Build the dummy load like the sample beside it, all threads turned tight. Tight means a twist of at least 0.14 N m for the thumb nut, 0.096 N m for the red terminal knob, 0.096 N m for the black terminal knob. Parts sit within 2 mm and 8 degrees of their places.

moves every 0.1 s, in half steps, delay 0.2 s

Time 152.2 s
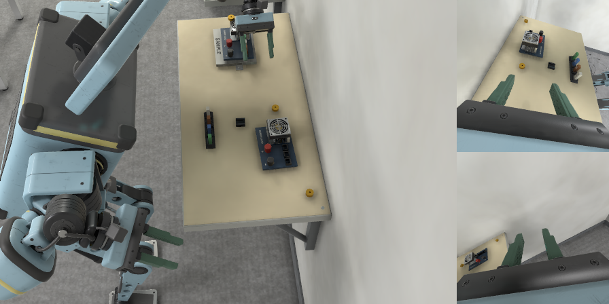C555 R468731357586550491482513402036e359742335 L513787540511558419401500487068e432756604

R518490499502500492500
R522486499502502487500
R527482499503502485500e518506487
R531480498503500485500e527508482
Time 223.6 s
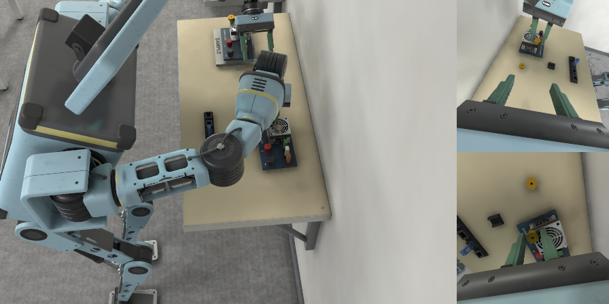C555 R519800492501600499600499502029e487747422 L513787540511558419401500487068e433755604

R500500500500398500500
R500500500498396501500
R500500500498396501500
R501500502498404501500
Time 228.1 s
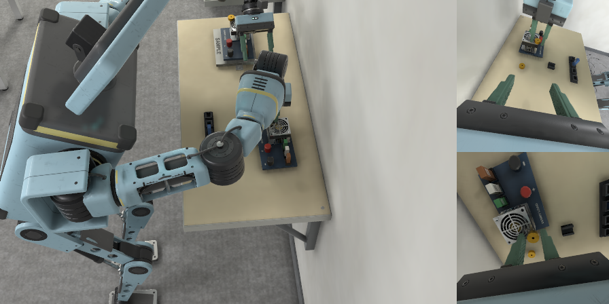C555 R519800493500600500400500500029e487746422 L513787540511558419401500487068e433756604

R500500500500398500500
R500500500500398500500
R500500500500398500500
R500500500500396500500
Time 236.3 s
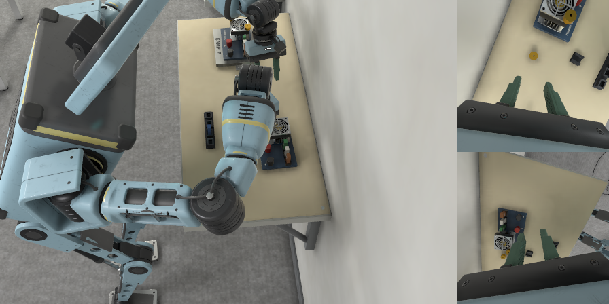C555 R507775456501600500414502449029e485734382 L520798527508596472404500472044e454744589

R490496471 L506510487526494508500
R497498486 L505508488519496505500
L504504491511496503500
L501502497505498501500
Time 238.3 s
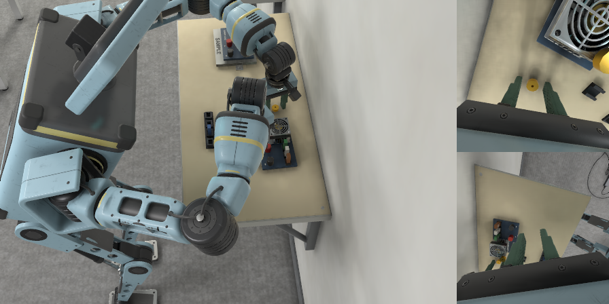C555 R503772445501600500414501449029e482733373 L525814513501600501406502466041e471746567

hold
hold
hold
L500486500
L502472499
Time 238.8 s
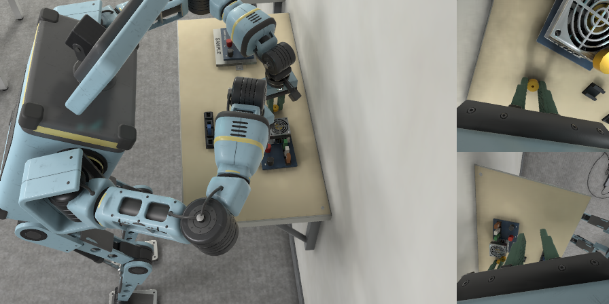C555 R503772445501600500414501449029e482733373 L525815513501600501406501466021e471746567

L501458495
L504450486
L509448463e512468468
L513452438
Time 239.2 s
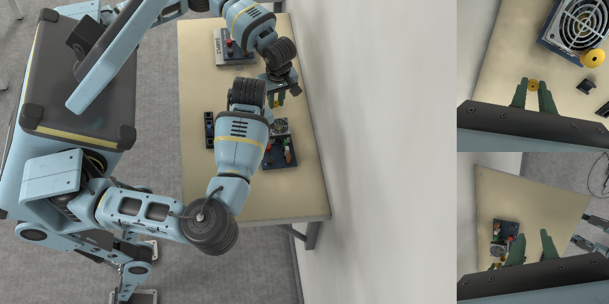C555 R503772445501600500414501449029e482733373 L526808512501600501406502466021e471743567

R499500498 L515462422
L517472421
L514480432
L511486443
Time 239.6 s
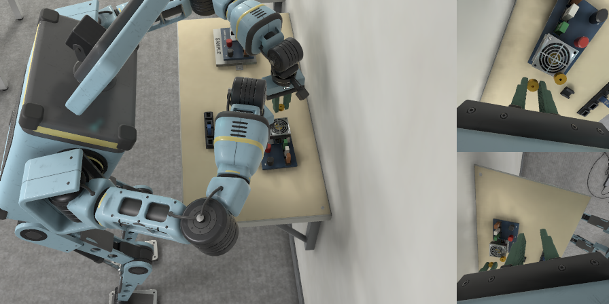C555 R503772445501600500414501449029e482734372 L529797496501600501406501465021e476738552

L508494458
L506498471
L503500485
L501500495
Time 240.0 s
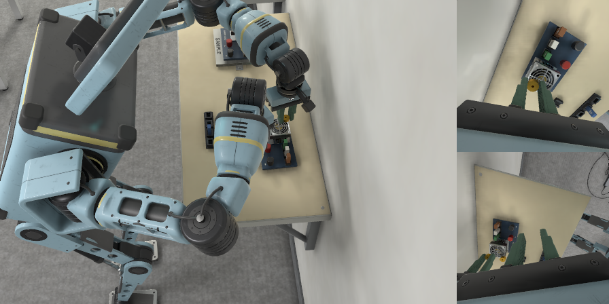C555 R503772445501600500414501449029e482733372 L531796487501600501406502465021e478737544

hold
hold
L501502495
L503504489
L505504485
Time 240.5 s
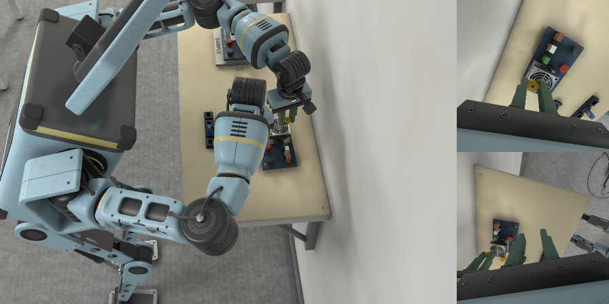C555 R503772445501600500414501449029e482734372 L531796486502600501406502466021e478738542

L505506485
L505506485
L505506488
L502506492
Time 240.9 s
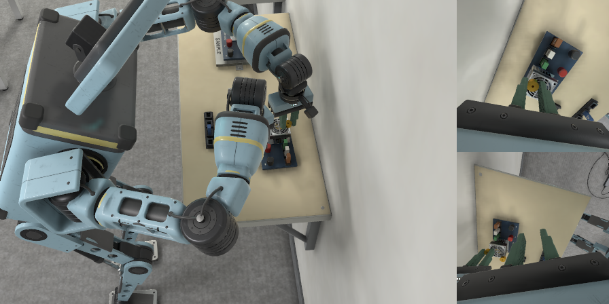C555 R503772445501600500414501449029e482734372 L532797483501600501406502466021e479738539

L501508495
L501508497
L500510500
L500510500
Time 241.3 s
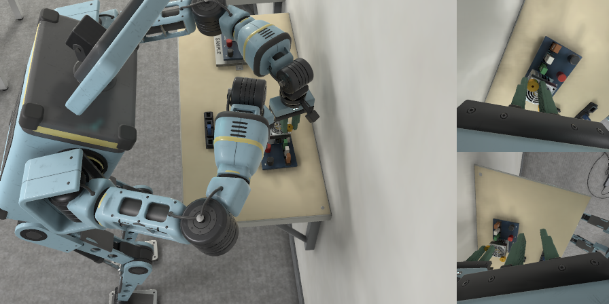C555 R503772445501600500414501449029e482734372 L533798481502600501406502466021e479739537

L500510500498500501500
L500506500
hold
hold
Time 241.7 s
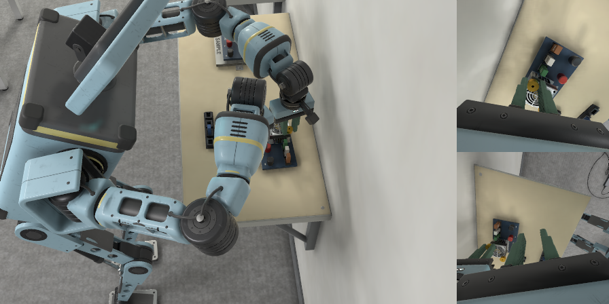C555 R503772445501600500414501449029e482733372 L533800481502600500406502466021e479740537

L500506500500540500500
L500504500500582500500
L500504500500596500500
L500502500500596500500
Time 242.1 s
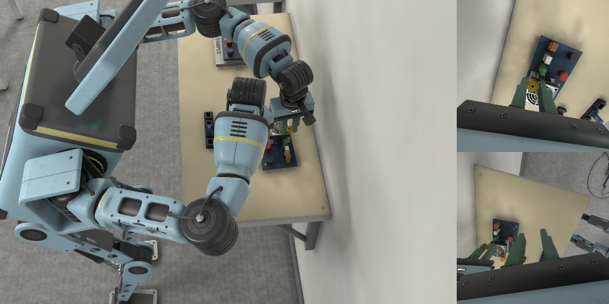C555 R503772445501600500414501449029e482734372 L533800481502600500401502486021e479741537

L500502500500596500500
L500502500500596500500e500500500
L500502500500596500500
L500502500500596500500
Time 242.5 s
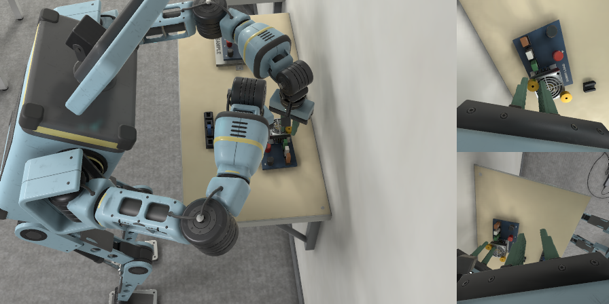C555 R503772445501600500414501449029e482734372 L533800481502600500416501555021e479742538

L500502500500596500500
L500502500500596500500
L502502499500596500500
L502502499500596500500
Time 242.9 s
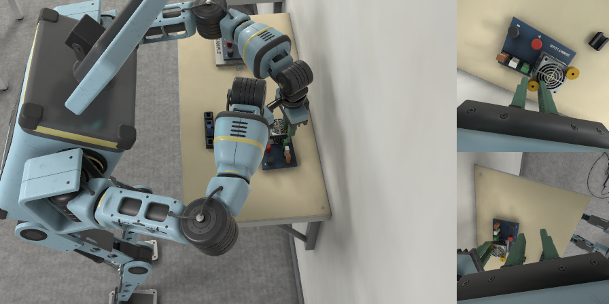C555 R503772445501600500414501449029e482733372 L533800481502600500475501597021e479743538

L502502499502596499500
L500502500502588499500
L500502500500556500500
hold
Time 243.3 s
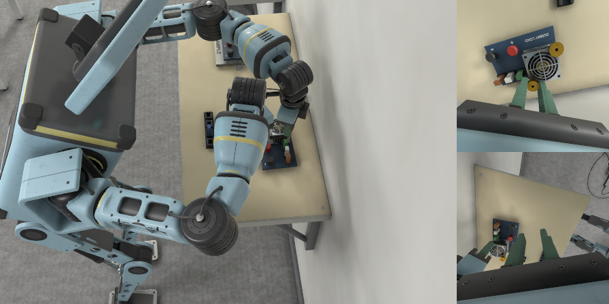C555 R503772445501600500414501449029e482733372 L533800481502600500545499589021e480744538

hold
hold
L502502499500500500510
L502502499500500500508
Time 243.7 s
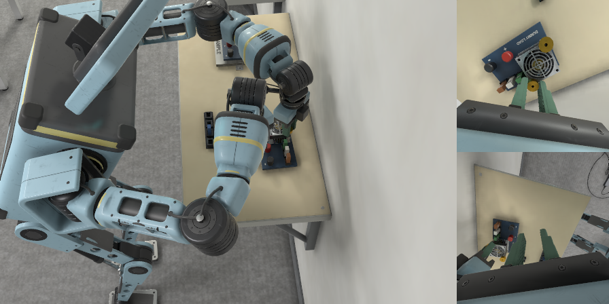C555 R503772445501600500414501449029e482733372 L533800481502600500559499581021e480744538

L500502500
hold
L500500500500476500500
L500498500500434500500e499488498
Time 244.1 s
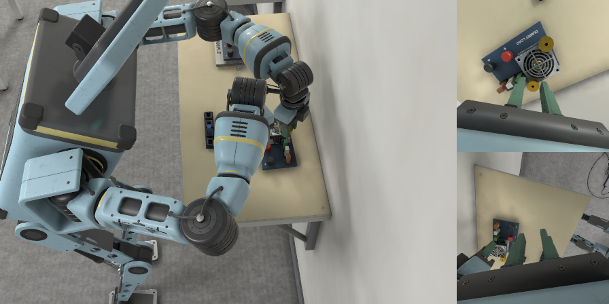C555 R503772445501600500414501449029e482733372 L533800481502600500559499581029e480745538

L500498500500406500500
L500498500500398500500
L499500498500398500500
L500498500500398500500
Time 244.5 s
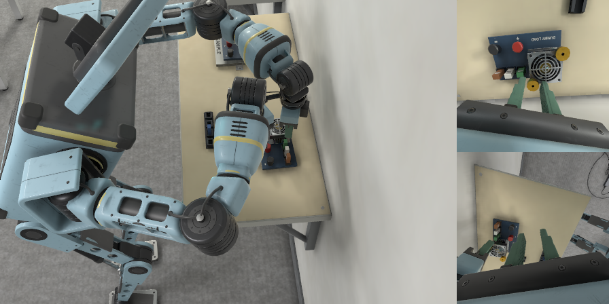C555 R503772445501600500414501449029e482733372 L533800481502600500511499599029e480743537

L500500500500396500500
L500500500500396500500
L500500500500398500500
L500500500499398498500
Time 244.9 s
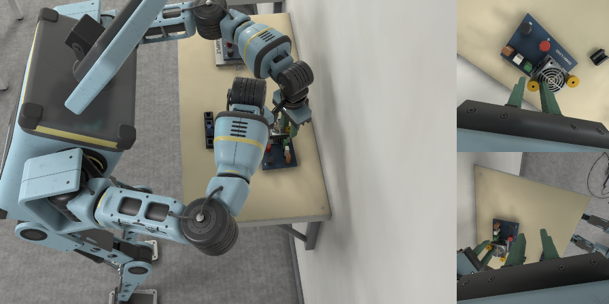C555 R503772445501600500414501449029e482733372 L533800481501600501437500578029e480743537

L500500500499396498500
L500500500500396500500e499490498
L500500500500420500500
L500500500500462500500
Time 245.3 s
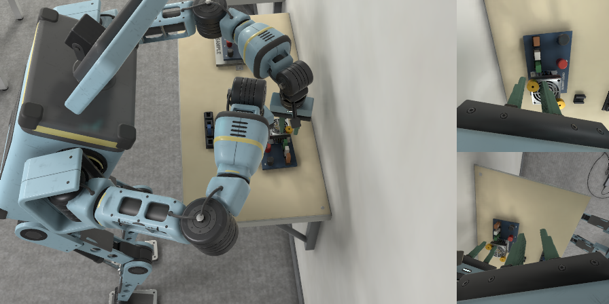C555 R503772445501600500414501449029e482733372 L533800481502600500401502511029e479742537

hold
hold
L500500500500500500472
hold
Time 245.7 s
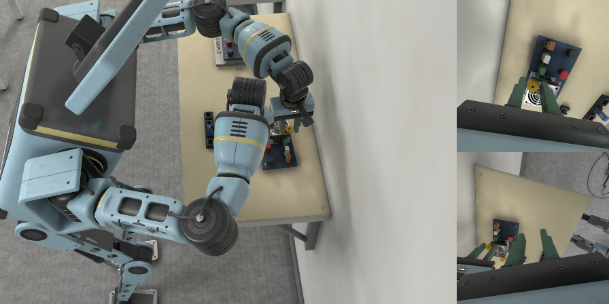C555 R503772445501600500414501449029e482733372 L533800481501600500401501484029e479741537

hold
hold
L500500500500524500500
L500500500500566500500
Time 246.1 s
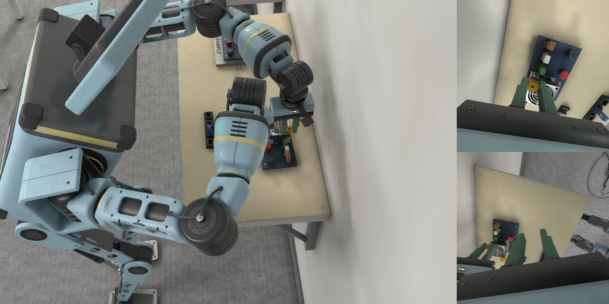C555 R503772445501600500414501449029e482733372 L533800481502600500401502484021e479741537

L500500500500594500500
L500500500500602500500
L500500500500604500500
L500500500500604500500
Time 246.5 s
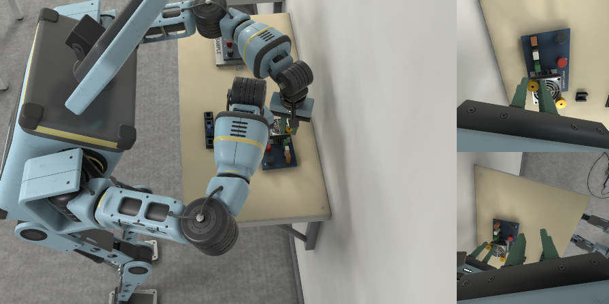C555 R503772445501600500414501449029e482733372 L533800481502600500410501544020e479742537

L500500500500602500500
L500500500500602500500e500498500
L500500500500604500500
L502500499500604500500
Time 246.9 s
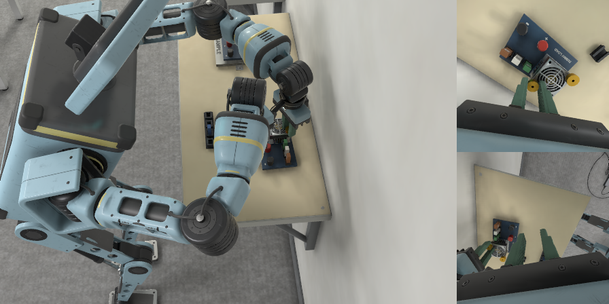C555 R503772445501600500414501449029e482733372 L533800481502600500459501591020e480743538

L502500499500602500500
L502500499500602500500
L500500500500580500500
L500500500500540500500
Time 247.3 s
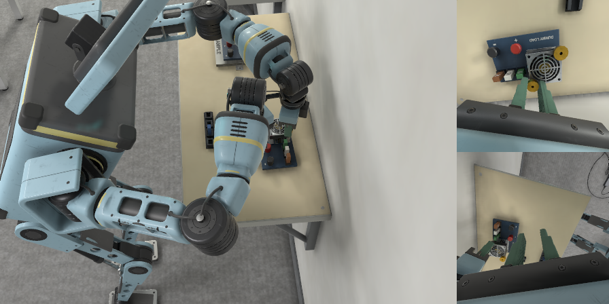C555 R503772445501600500414501449029e482733372 L533800481502600500535499594020e480744538

hold
hold
L502500499500498500510
L502500499500498500508
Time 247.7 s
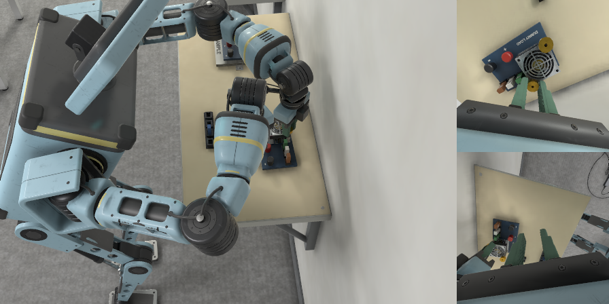C555 R503772445501600500414501449029e482733372 L533800481502600500559499581020e480744538

L500500500500500500500
hold
L500500500500494500500
L500500500500456500500
